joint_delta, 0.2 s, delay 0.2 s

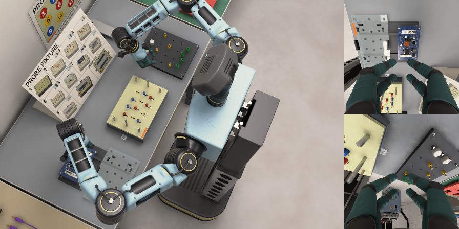R joints 98 34 -112 93 -71 98 -65, 404 -197 117, -43 -25 -87, 51 -86 -1, 19, tips 18 -18 131, 19 18 131, -19 17 131, -19 -17 131. L joints 117 63 -118 106 -80 83 39, 461 300 179, 0 0 -100, 100 -2 0, 22, tips 19 19 131, 19 -19 131, -19 -19 131, -19 19 131. Torso joints 770. Base. Camera 11 568 1672, 12 -34 -93, -91 -42 4

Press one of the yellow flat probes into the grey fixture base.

R478612438466439460402499t500499500i500500500m500500500r500500500 L502499501499501502500501t500500500i500500500m500500500r500500500 T498 B500500500
